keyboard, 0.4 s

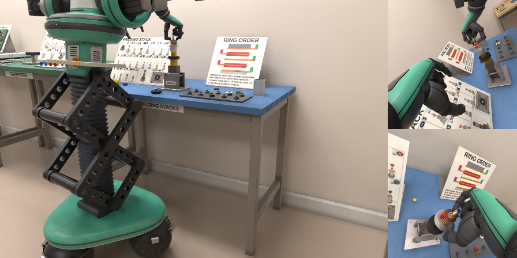R -103 49 1666, -1 99 10, 84 -4 54, 15, tips 17 26 106, 18 67 108, 6 45 64, -10 42 58, -22 41 52. L -323 10 1818, 42 91 -6, -90 42 12, 47, tips 15 -4 125, 15 -90 125, 7 -43 74, -10 -40 66, -22 -39 60. Base. Camera 1049, 0 30 95, 100 1 0

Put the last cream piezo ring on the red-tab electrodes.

R> z6 thumb 0 -4 0 index -1 4 -1 middle 0 0 6 ring 0 0 4 little 0 -1 5
